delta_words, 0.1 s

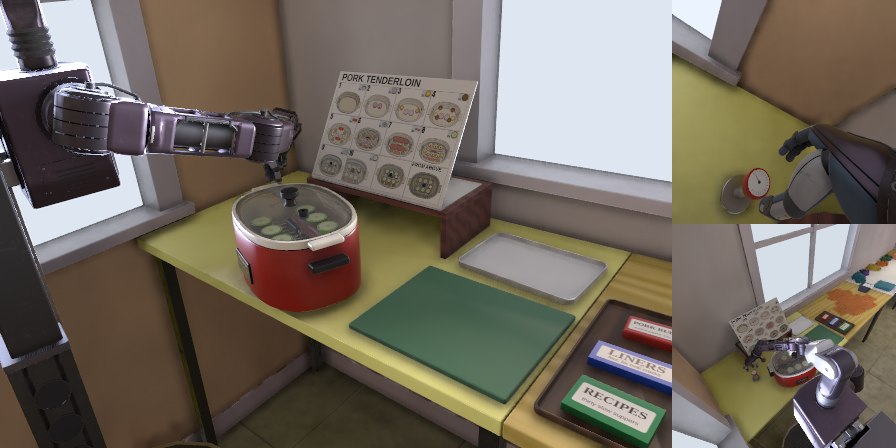R -206 490 1343, -1 100 -1, -41 1 91, 52, tips 13 7 104, 20 72 106, 6 71 105, -8 34 55, -18 33 50. Base. Camera 628, -3 43 90, 100 8 0

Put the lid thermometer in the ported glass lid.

R down 13 tipaway 0 close 1t500500500i500500500m500501500r500500500l500500500 B500500500
